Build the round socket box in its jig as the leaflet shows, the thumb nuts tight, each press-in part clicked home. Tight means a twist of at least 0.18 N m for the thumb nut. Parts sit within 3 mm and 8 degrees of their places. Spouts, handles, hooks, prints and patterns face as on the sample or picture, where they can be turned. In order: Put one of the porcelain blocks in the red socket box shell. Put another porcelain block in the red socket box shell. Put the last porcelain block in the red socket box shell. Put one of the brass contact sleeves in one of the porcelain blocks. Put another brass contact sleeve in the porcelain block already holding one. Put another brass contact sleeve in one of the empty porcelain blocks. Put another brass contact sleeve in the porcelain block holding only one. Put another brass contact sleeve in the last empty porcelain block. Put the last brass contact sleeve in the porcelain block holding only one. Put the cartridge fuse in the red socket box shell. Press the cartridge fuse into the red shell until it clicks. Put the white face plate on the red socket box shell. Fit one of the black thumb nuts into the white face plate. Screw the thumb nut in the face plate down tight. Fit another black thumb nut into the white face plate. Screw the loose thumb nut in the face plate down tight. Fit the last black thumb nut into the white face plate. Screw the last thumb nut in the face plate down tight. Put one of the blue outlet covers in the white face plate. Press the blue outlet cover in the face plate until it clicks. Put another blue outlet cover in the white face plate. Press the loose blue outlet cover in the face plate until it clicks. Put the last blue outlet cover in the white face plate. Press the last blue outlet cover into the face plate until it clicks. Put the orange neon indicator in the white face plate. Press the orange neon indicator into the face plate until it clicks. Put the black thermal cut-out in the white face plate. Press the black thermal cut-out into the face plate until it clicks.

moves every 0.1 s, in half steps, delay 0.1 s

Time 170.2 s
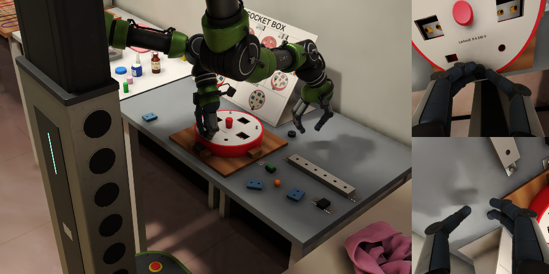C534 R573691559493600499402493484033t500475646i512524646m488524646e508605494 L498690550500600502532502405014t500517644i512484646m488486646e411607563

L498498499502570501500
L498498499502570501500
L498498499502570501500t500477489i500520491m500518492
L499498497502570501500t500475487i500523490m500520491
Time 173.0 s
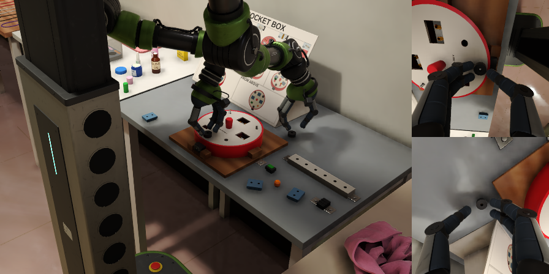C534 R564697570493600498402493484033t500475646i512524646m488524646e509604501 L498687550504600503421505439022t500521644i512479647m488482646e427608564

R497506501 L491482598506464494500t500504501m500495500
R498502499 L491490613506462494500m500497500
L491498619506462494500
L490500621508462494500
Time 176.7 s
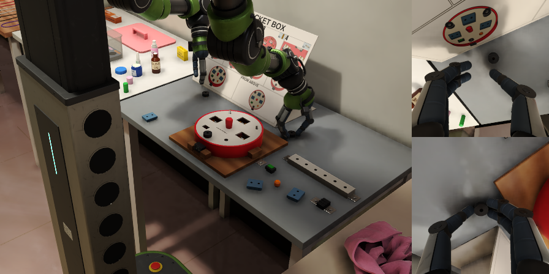C534 R564704571493600499402493484021t500481646i512519646m488519647e512602505 L493692642499600507517507402032t500525645i512476647m488476646e444602590

Rt500501500i500498500m500499500
Rt500504498i500498499m500498499
Rt500507497i500496498m500495498
Rt500509496i500494497m500493497
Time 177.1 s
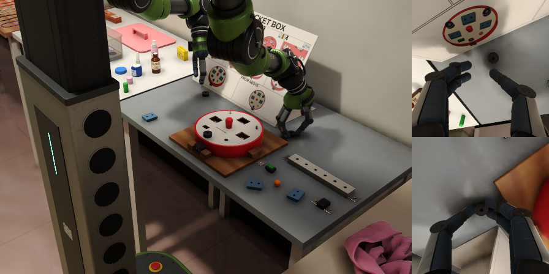C534 R564704571493600499402493484018t500482646i512517647m488518647e512602505 L493692642499600507517507402032t500525645i512476647m488476646e444602589

Rt500508497
R499492497i500494498
R496484499500498500500
R479470501500490500500
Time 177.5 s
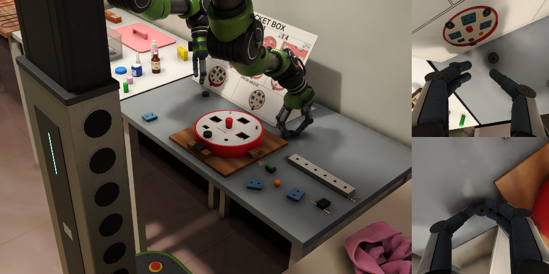C534 R564703571493600499402493484017t500483645i512517646m488517646e512602505 L493692642499600507517507402032t500525645i512476647m488476646e444602589

R457456509500480500500
R434446516500474500500
R415442521500472500500
R406446524500472500500
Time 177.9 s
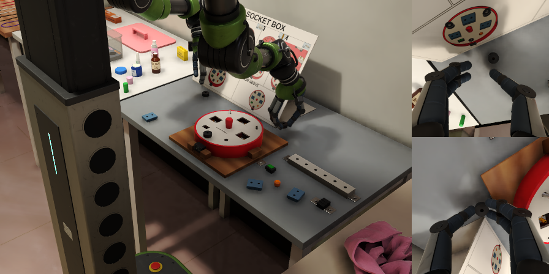C534 R555695573494600498404493472017t500483645i512517646m488517646e506605499 L493692642499600507517507402032t500525645i512476647m488476646e444602589

R402450525502472501500
R400452524501474503500
R400454524499474502500
R399458526499472502500
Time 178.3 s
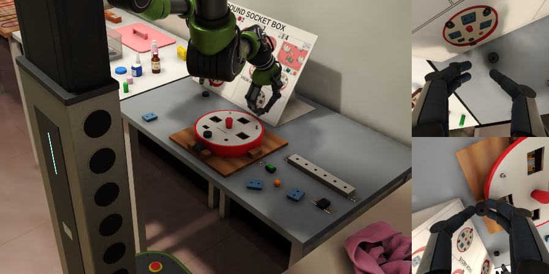C534 R538686578494600497410493456017t500483645i512517646m488517646e500606493 L493692642499600507517507402032t500525645i512476647m488476646e444602590

R400464524499472502500
R409476521499472502500
R425490518500474500500
R455500511502482501500
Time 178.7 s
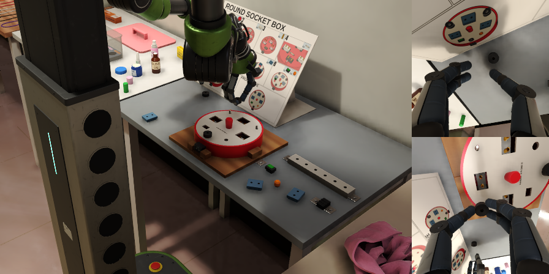C534 R520680583495600495420493441017t500483645i512517646m488517646e497607491 L493692642499600507517507402032t500525645i512476647m488476646e444602590

R480504504
hold
R499502497499500502500
R501500498
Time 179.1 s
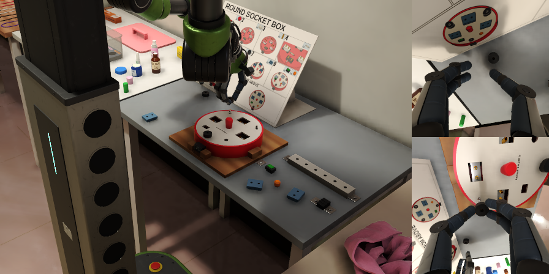C534 R516681584495600496423493436017t500483645i512517646m488517646e496607491 L493692642499600507517507402032t500525645i512476647m488476646e444602590

hold
hold
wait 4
R501510496
R504520495
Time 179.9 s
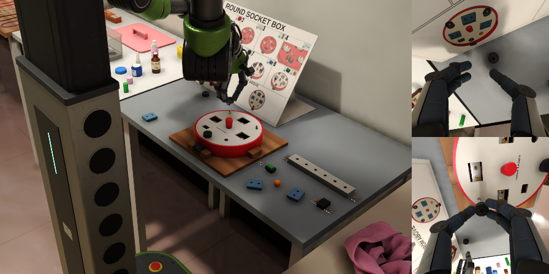C534 R516681584494600495423493436017t500483645i512517646m488517646e496607491 L493692642499600507517507402032t500525645i512476647m488476646e444602590

R504526495
R501526498500500500500
R501522498
R499516497
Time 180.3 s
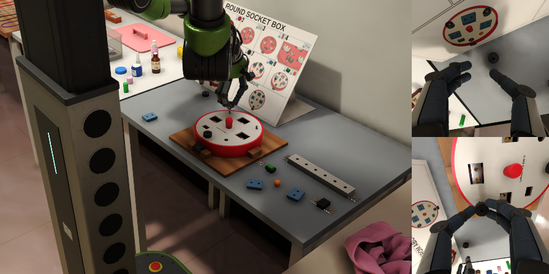C534 R517685584494600495423492436017t500483645i512517646m488517646e497607492 L493692642499600507517507402032t500525645i512476647m488476646e444602590

R499514497
R499516497
R499512497
hold
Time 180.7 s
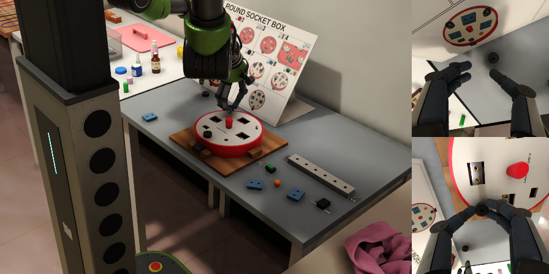C534 R517689584494600495423492436017t500483645i512517646m488517646e497607493 L493692642499600507517507402032t500525645i512476647m488476646e444602590

hold
R501500496
hold
R499500496501502498500t500509497i500493498m500491497
R497498495506508494500t500513495i500490497m500488496
R496498494510520489500i500489497
